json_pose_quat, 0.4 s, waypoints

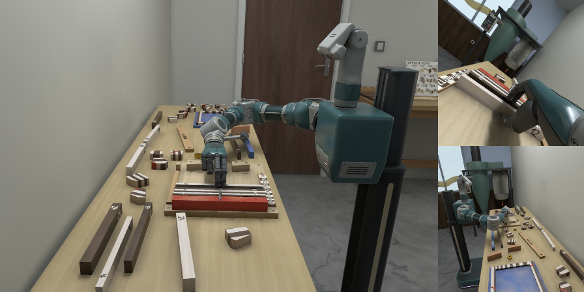R 436 105 870, -1 52 -86, -2 86 52, 33, tips 15 23 125, 23 72 126, 6 71 125, -10 42 59, -22 41 54. Base. Camera 470 1092 1316, -3 -95 -32, -100 2 3
{"arm": {"position": [0.436, 0.105, 0.870], "rotation": [0.002, 0.012, -0.963, -0.268], "gripper": 0.033, "thumb": [0.015, 0.023, 0.125], "index": [0.023, 0.072, 0.126], "middle": [0.006, 0.071, 0.125], "ring": [-0.010, 0.042, 0.059], "little": [-0.022, 0.041, 0.054]}, "base": [0.000, 0.000, 0.000]}

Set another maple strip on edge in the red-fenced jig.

{"arm": {"position": [0.435, 0.138, 0.872], "rotation": [0.002, 0.012, -0.962, -0.271], "gripper": 0.045, "thumb": [0.015, 0.017, 0.125], "index": [0.023, 0.076, 0.125], "middle": [0.006, 0.076, 0.125], "ring": [-0.010, 0.039, 0.066], "little": [-0.022, 0.040, 0.059]}}
